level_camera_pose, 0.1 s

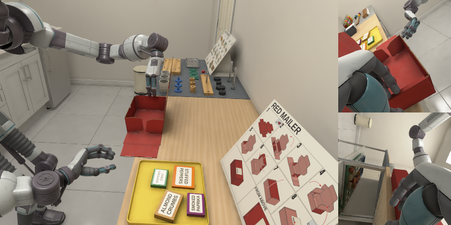R -218 635 766, 90 25 36, -29 -27 92, 30, tips 22 33 153, 30 83 155, 6 83 154. L -76 499 1168, 1 100 -1, 5 1 100, 30, tips 21 -33 153, 30 -83 154, 6 -83 154. Base. Camera 1460, 1 47 88, 100 -3 0
R445659441590525536471473592030t500500500i500500500m500500500 L481625542501600499505501600030t500500500i500500500m500500500 B500500500

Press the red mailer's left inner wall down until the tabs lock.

R446659441590526535471473592030 L481628542501600500505500600030
